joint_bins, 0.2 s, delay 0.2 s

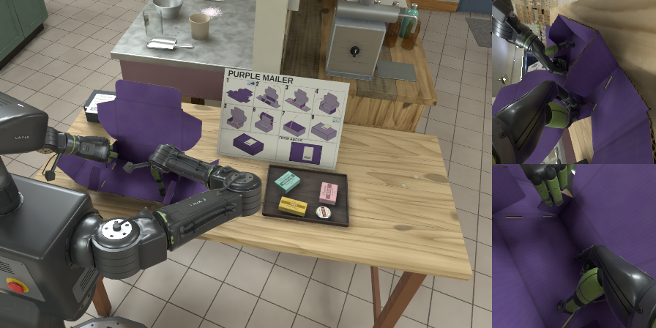R joints 81 39 -100 107 51 -48 47, 490 -68 14, 1 0 -100, 81 58 1, 65, tips 16 -9 122, 15 98 126, 6 44 74, -10 40 66, -22 39 59. L joints 59 53 -75 118 44 -38 -28, 502 113 58, 70 4 -71, -5 100 0, 0, tips 14 -40 124, 24 -52 126, 6 -53 124, -10 -43 56, -22 -42 51. Torso joints 364. Base. Camera -376 -567 1051, 70 17 -70, 28 -96 5

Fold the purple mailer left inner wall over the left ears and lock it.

128 128 128 128 128 128 128 179 128 128 128 128 130 127 128 128 128 128 128 128 128 128 128 125 129 130 132 122 125 134 0 128 128 128 128 128 128 128 128 128 128 128 128 128 128 128 128 128 128 128
